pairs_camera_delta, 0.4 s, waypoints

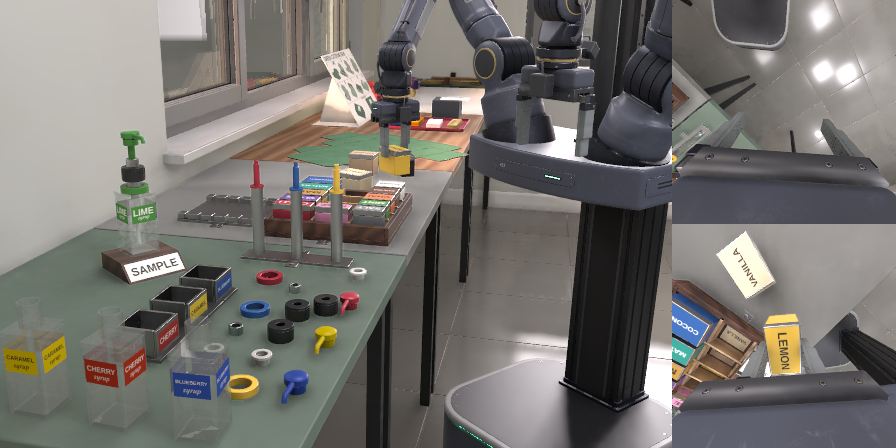R 142 -176 1831, 0 96 29, 88 -14 46, 44. L 351 -133 1234, 0 96 29, 57 24 -79, 110. Base. Camera 495, 0 -96 -29

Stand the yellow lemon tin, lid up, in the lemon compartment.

R: position x=-40 y=-1 z=-63 rotation rx=-0.4 ry=+38.1 rz=+11.6 grip=-6 | L: position x=-1 y=+0 z=+0 rotation rx=+0.0 ry=+0.0 rz=+0.1 | base forward=+0 left=+0 turn_left=+0.0
